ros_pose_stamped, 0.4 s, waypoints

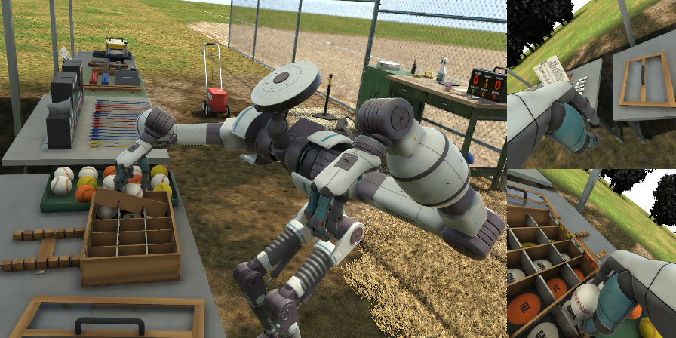R 629 -204 120, 0 0 -100, 100 6 0, 43, tips 22 14 153, 21 100 155, 9 56 78. L 531 595 342, 0 1 -100, -99 -14 0, 15, tips 21 -40 153, 34 -75 155, 9 -76 155. Base. Camera 1147 1118 756, -58 -73 -36, -80 59 10
right_pose: {position: {x: 0.6295, y: -0.2036, z: 0.1195}, orientation: {x: -0.686, y: -0.727, z: -0.002, w: 0.001}}
right_gripper: {position: 0.0432}
right_thumb: {thumb_x: 0.0216, thumb_y: 0.0144, thumb_z: 0.1533}
right_index: {index_x: 0.0211, index_y: 0.1000, index_z: 0.1547}
right_middle: {middle_x: 0.0088, middle_y: 0.0560, middle_z: 0.0783}
left_pose: {position: {x: 0.5307, y: 0.5946, z: 0.3424}, orientation: {x: -0.756, y: 0.655, z: 0.006, w: 0.004}}
left_gripper: {position: 0.0146}
left_thumb: {thumb_x: 0.0212, thumb_y: -0.0404, thumb_z: 0.1532}
left_index: {index_x: 0.0343, index_y: -0.0754, index_z: 0.1552}
left_middle: {middle_x: 0.0089, middle_y: -0.0755, middle_z: 0.1548}
base: {forward: 0.0000, left: 0.0000, turn_left: 0.000}

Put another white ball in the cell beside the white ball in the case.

right_pose: {position: {x: 0.6284, y: -0.2029, z: 0.0931}, orientation: {x: -0.686, y: -0.727, z: -0.002, w: 0.001}}
right_gripper: {position: 0.0282}
right_thumb: {thumb_x: 0.0222, thumb_y: 0.0271, thumb_z: 0.1523}
right_index: {index_x: 0.0225, index_y: 0.0874, index_z: 0.1538}
left_pose: {position: {x: 0.5308, y: 0.5942, z: 0.3426}, orientation: {x: -0.756, y: 0.655, z: 0.006, w: 0.004}}
